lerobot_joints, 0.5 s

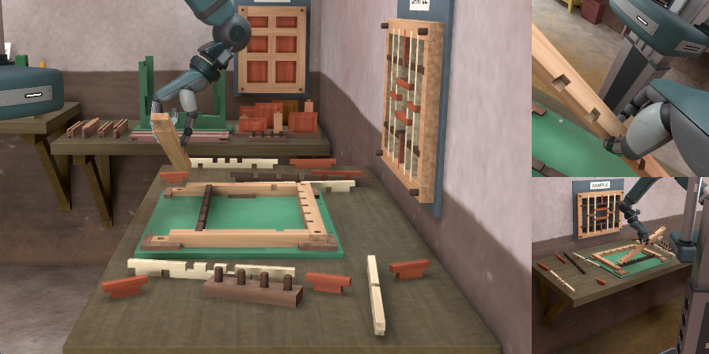R joints -54 44 97 77 -156, 310 300 163, 16 -19 -97, -81 -58 -2, 13, tips 14 28 124, 15 67 125, 7 45 63. Torso joints 717. Base. Camera 1269 -735 413, -57 79 -22, 81 58 1
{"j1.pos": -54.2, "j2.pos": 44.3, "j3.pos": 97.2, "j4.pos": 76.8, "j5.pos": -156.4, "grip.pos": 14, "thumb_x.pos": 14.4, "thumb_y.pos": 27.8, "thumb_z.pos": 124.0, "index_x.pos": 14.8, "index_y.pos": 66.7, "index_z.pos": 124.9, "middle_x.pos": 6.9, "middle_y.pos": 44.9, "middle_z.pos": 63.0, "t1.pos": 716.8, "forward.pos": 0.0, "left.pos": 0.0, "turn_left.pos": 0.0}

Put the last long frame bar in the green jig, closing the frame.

{"j1.pos": -54.3, "j2.pos": 45.4, "j3.pos": 97.1, "j4.pos": 76.9, "j5.pos": -158.5, "grip.pos": 0, "thumb_x.pos": 16.8, "thumb_y.pos": 50.4, "thumb_z.pos": 117.1, "index_x.pos": 18.2, "index_y.pos": 45.2, "index_z.pos": 117.8, "middle_x.pos": 6.9, "middle_y.pos": 45.0, "middle_z.pos": 63.0, "t1.pos": 716.9, "forward.pos": 0.0, "left.pos": 0.0, "turn_left.pos": 0.0}
